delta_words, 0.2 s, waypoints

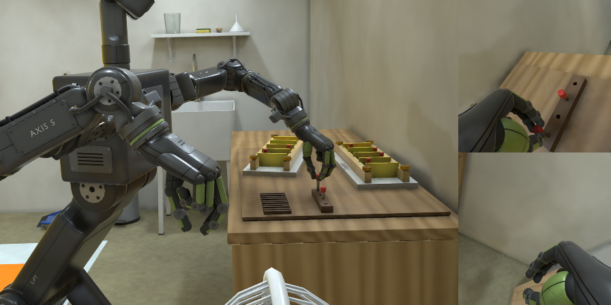R -55 259 732, 0 100 0, 98 0 -19, 14, tips 15 32 124, 24 61 126, 7 62 125, -10 40 66, -21 39 60. L 233 370 1412, 0 100 0, -86 0 50, 5, tips 15 -38 124, 24 -58 125, 6 -58 125, -10 -41 62, -21 -40 55. Base. Camera 445, -1 21 98, 100 3 0

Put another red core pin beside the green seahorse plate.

R near 1t500500500i501500500m500500500r500500499l500500500 L up 20 away 1 tipaway 0 close 5t501488496i499506498m500505498r500500497l500500498 B500499500
